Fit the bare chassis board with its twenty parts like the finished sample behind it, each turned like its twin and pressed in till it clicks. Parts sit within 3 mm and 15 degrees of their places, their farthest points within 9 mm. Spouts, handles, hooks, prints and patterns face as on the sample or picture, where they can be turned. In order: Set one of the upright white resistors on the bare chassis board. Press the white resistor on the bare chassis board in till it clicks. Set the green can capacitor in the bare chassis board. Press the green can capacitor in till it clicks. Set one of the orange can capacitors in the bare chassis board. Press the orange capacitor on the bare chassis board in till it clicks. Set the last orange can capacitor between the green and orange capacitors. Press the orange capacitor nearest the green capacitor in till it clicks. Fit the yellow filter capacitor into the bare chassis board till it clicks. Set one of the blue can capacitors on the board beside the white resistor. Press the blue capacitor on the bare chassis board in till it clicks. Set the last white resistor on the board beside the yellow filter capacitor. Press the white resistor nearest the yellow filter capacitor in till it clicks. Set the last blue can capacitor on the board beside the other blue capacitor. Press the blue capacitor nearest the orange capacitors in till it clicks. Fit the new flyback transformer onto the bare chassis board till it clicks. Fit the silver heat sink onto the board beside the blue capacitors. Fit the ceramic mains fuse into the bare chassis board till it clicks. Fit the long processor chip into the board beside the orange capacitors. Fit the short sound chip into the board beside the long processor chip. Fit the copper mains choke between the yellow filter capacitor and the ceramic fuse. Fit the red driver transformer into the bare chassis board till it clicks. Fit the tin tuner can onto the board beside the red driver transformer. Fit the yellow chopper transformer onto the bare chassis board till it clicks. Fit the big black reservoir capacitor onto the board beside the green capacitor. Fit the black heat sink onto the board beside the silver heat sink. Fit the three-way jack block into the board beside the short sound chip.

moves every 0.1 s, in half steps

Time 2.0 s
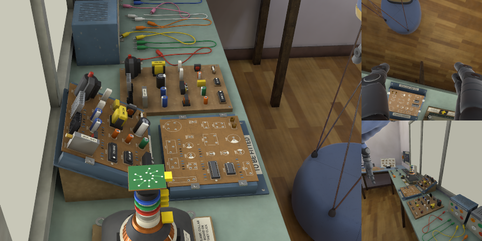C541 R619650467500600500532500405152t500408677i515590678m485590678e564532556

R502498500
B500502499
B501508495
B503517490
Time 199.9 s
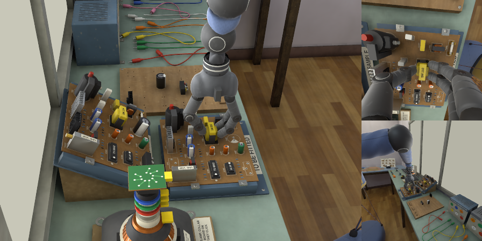C541 R523693469500600500599500513023t500478675i515524677m485524677e555567564

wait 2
R502514498t500514495i500489497m500489497
R502500498t500499500i500499500m500499500
R502498498t500499500i500501500m500501500
Rt500498500i500502500m500502500
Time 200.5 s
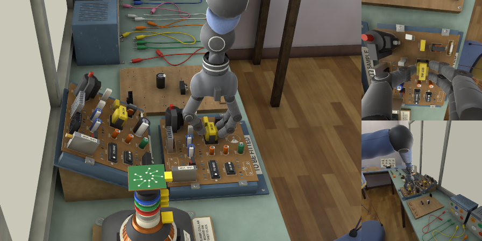C541 R523693469501600500599500513027t500476675i515526677m485526677e555567564

Rt500498500
R502496498i500501500
R502478498e504484502
R500456502
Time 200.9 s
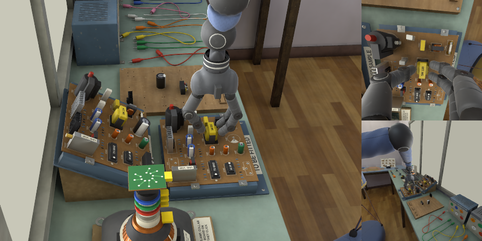C541 R523690469500600500599500513030t500475675i515528677m485527677e556565564

R487444525500498500500
R473448554500494500500t500497500
R457468583500492500500t500496501i500501501m500501501
R448490601500490500500t500496501e532494560
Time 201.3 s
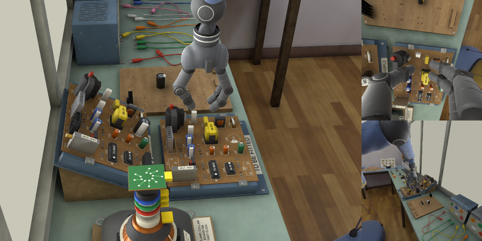C541 R516681483500600500598500517034t500472676i515528678m485528678e561559573

R442498608500488500500m500501501e531496558
R442498608500488500500e529500554
R444498609502488500500
R444498609502488502500
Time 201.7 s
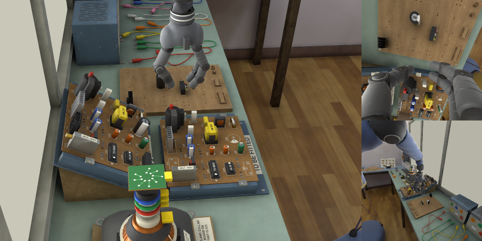C541 R502681508501600499596500527036t500470676i515529678m485529678e568558585

R444498607502488502500
R446502605502488502500e518504529
R451518593502488502500e509512520
R462534572502490502500e499526512
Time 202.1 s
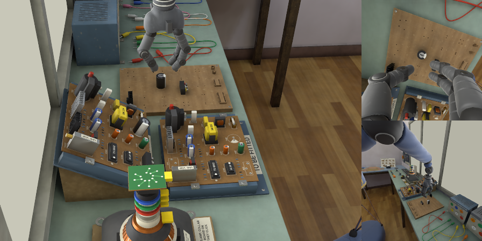C541 R491685530500600500593500536036t500470676i515529678m485529678e572559592

R478542541e492530504
R491540515500498502500e490530501
R500524502e492520498
R502506498
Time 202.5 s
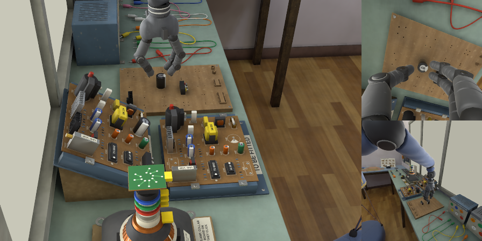C541 R488692535500600500593500537036t500470676i515529678m485529678e572564593

hold
hold
R502506498m500499500
R504516496t500503499i500497499m500497499
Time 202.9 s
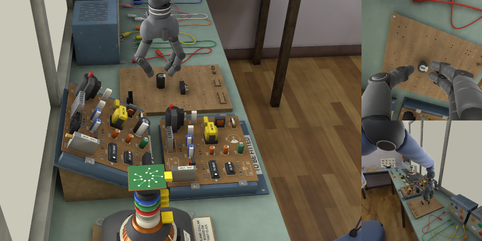C541 R488693534500600500593501537035t500470676i515529678m485528678e572564593

R504522496t500500501i500499500m500499500
R502522498t500503499i500497499m500497499
R502516498t500499500i500500501m500501500
R502510498m500501500
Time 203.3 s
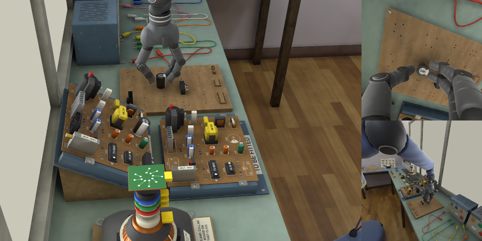C541 R489698534500600500593500537032t500472676i515527678m485527678e570567593

Rt500499501
hold
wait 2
Rt500505500i500495500m500497501
R500498498t500506500i500494500m500496501
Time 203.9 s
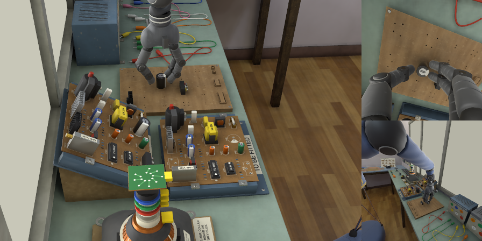C541 R489698534500600500593501537032t500472677i515526679m485527678e570568593

Rt500506500i500494500m500495500
Rt500506500i500494500m500494500
Rt500506500i500494500m500494500
Rt500500499i500499499m500494499
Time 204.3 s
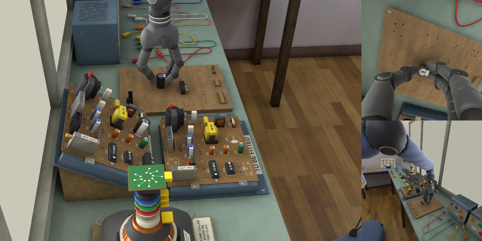C541 R488698534500600500593501537020t500478677i515521679m485522679e570568593

Rt500504498i500496498m500497498
Rt500509496i500493497m500495497
Ri500494498m500496498
hold
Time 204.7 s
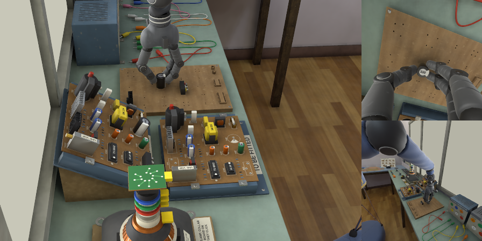C541 R488699534500600500593500537019t500479676i515520678m485521678e570568593

hold
Rt500507498
hold
hold
R502476498
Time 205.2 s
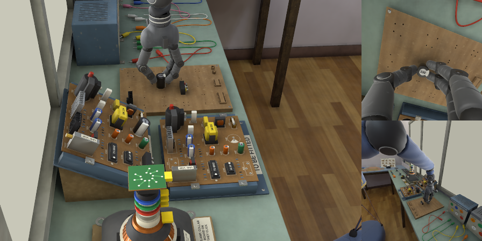C541 R488699534500600500593501537019t500479676i515520678m485521678e570568593

R504454496500504500500
R511430485502518500500
R522420473502534500500
R543440443500550500500t500509497i500493498m500494498e506480498
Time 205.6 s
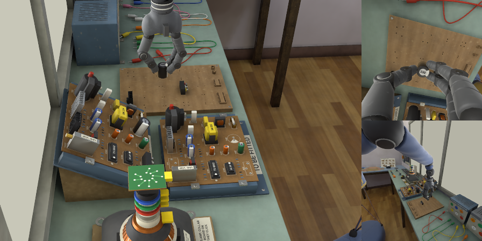C541 R491685531499600500597501524019t500479677i515520678m485521678e573562594

R563468416500558498500t500510496i500492497m500493498
R573488404500562498500
R574496402500564498500
R577500403500564498500t500510497
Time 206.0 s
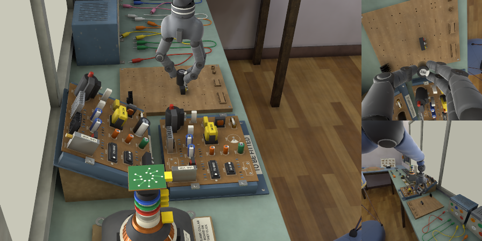C541 R506682512499600500597501477018t500479676i515520678m485521678e571562592

R576500401500564500500i500491497e476516473
R576500401500562498500e474514467
R576498401498562498500e472518462
R574500402500564498500e470518460
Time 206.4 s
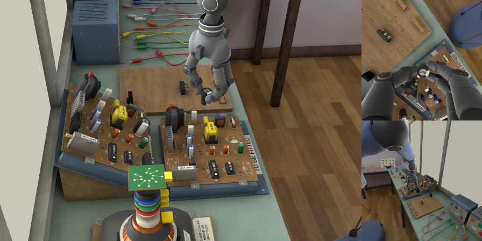C541 R521682494499600500580501439018t500479676i515520678m485521678e566565585

R573502404500562498500e467512450
R567512414500556498500e472484439
R554524431500546500500e480460437
R534532458498530500500e487478457
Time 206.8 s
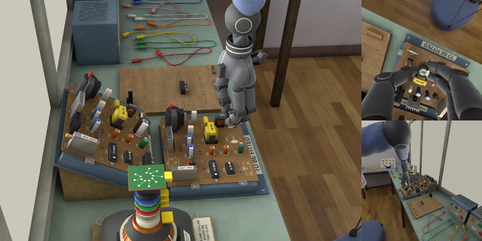C541 R537685473499600501542501409018t500479676i515520678m485521678e560561570

R515534483e491512484
R506522496498504498500e496518504
Re498512502
R500496498
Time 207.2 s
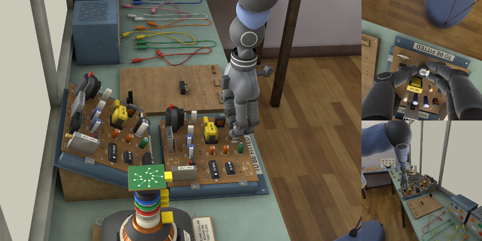C541 R539690471500600500536500407018t500479676i515520678m485521678e558562568

hold
hold
R502500500
R500504500
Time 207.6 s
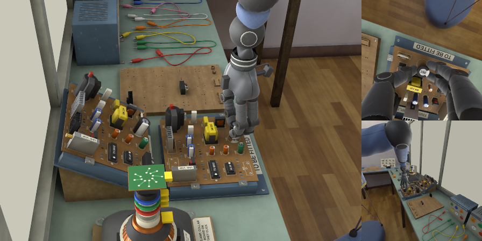C541 R539691470500600500536500407018t500479676i515520678m485521678e558562568

R500506500
R502506498
R502504498
R502502498
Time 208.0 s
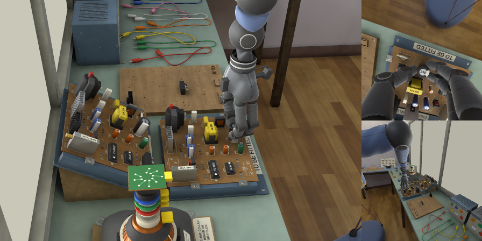C541 R539692471500600500537500407018t500479676i515520678m485521678e558564568

hold
R502500498
hold
R502498498
